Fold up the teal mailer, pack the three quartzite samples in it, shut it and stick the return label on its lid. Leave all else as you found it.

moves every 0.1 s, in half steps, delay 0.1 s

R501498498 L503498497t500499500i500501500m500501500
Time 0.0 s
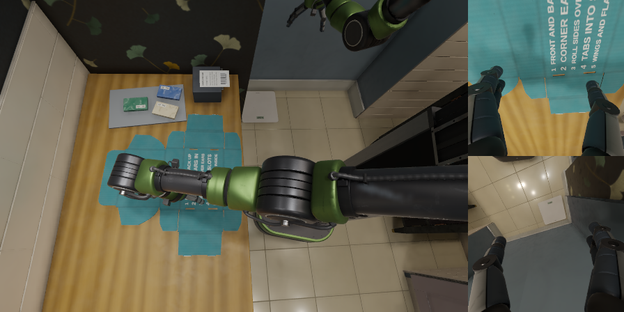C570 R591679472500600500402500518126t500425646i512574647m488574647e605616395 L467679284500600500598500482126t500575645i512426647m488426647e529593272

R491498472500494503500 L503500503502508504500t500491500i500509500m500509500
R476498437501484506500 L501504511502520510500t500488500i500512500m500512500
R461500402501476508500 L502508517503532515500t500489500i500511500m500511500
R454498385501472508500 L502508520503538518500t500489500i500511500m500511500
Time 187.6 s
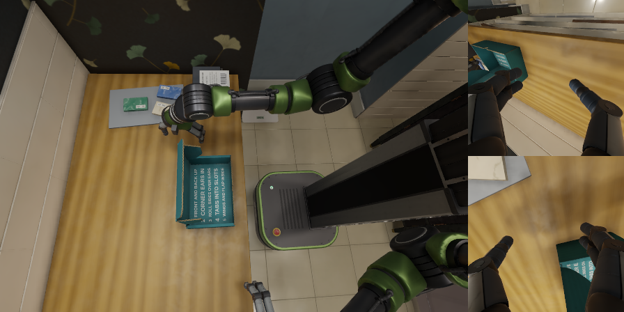C570 R468678337501600502599499487107t500437645i512561647m488562647e570621347 L520667215470582549490548413075t500547645i512455646m488455646e613626245

B512468499
R498502512497500500500 B516457499
R497504513 B519449499
B521445499
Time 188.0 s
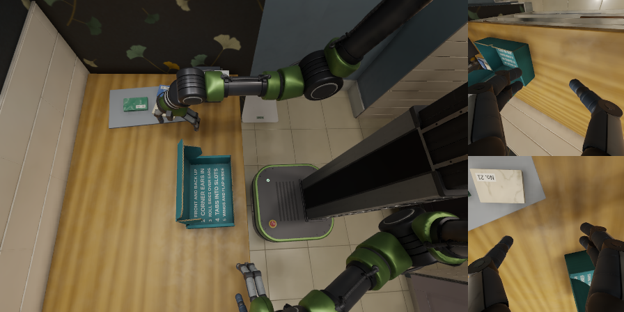C570 R459678359501600501599499487107t500437645i512561647m488562647e563621364 L511667236471582549489548413075t500547645i512455646m488455646e605626262

B521445499
R504496495 B519449499
B516456499
B512466499
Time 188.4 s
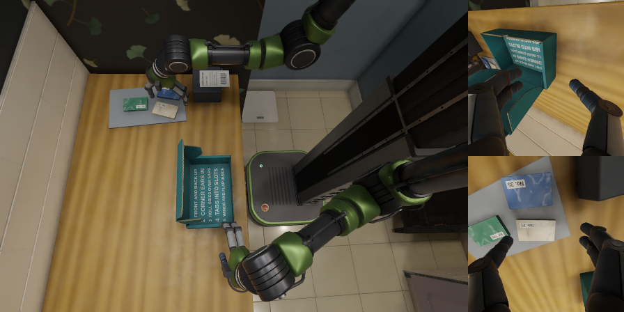C570 R450679381501600500599499487107t500437645i512561647m488562647e554622387 L501667258471582549489548413075t500547645i512455646m488455646e595626284

B508478500
hold
hold
hold
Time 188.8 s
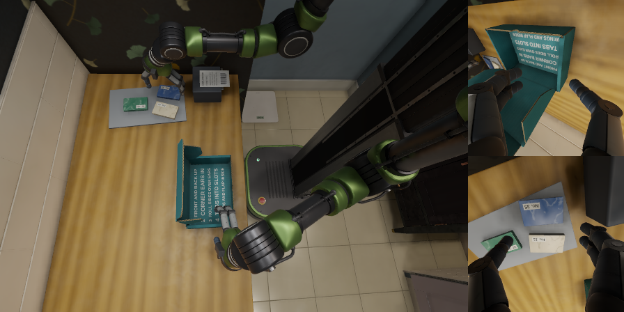C570 R449678383501600501599499487107t500437645i512561647m488562647e552622392 L500667260471582549489548413075t500547645i512455646m488455646e593626290

hold
hold
hold
hold
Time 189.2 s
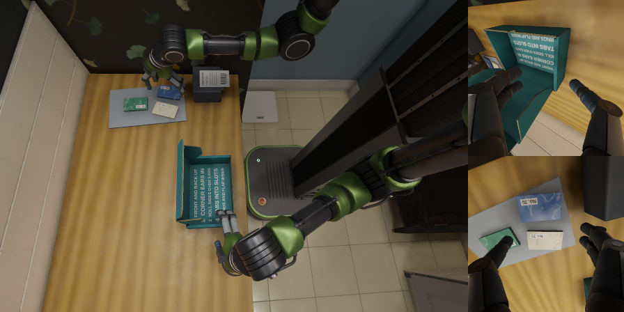C570 R449678383501600501599499487107t500437645i512561647m488562647e552621392 L500667260471582549489548413075t500547645i512455646m488455646e593626290

hold
hold
hold
hold
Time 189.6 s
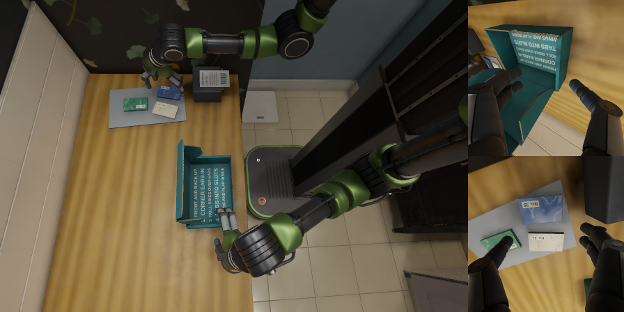C570 R449678383501600501599499487107t500437645i512561647m488562647e552622392 L500667260471582549489548413075t500547645i512455646m488455646e593626290

hold
hold
hold
R502498501
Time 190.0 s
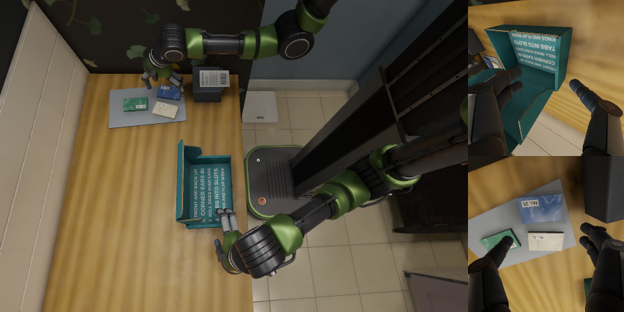C570 R449678383501600501599499487107t500437645i512561647m488562647e552622392 L500667260471582549489548413075t500547645i512455646m488455646e593626290

Re498510499 L503496500e497512497
R503496500e498520499 Le495522496
Re497530500 Le493532497
Re497536500 Le491538495
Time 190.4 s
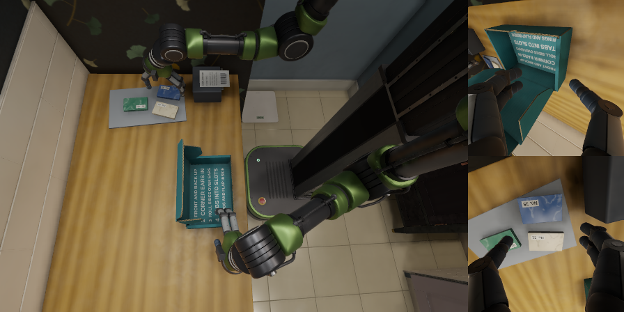C570 R449678383501600501599499487107t500437645i512561647m488562647e552624392 L500666260471582549489548413075t500547645i512455646m488455646e593629290

Re496542499 Le489544494
Re493546499 Le488548493
Re493548499 Le485552493
Re491548498 Le484552492
